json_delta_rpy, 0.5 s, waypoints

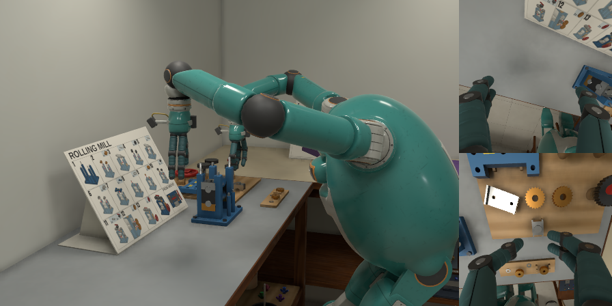R 420 -303 908, -1 -4 -100, -26 -96 4, 38, tips 0 -28 145, 12 27 146, -12 27 146. L 536 229 1030, 0 0 -100, 0 -100 0, 126, tips 0 75 145, 12 -74 147, -12 -74 147. Base. Camera 313 1592 1369, 7 -97 -22, -100 -7 -1

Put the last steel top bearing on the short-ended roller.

{"right": {"position": {"x": -1.3, "y": -7.1, "z": -73.4}, "rotation": {"roll": 0.8, "pitch": 0.0, "yaw": -0.5}, "thumb": {"thumb_x": 0.0, "thumb_y": -0.1, "thumb_z": 0.0}, "index": {"index_x": 0.0, "index_y": -0.2, "index_z": 0.0}, "middle": {"middle_x": 0.0, "middle_y": 0.1, "middle_z": -0.1}}, "left": {"position": {"x": 0.3, "y": 0.3, "z": -0.2}}, "base": {"forward": -0.1, "left": 0.1, "turn_left": 0.0}}
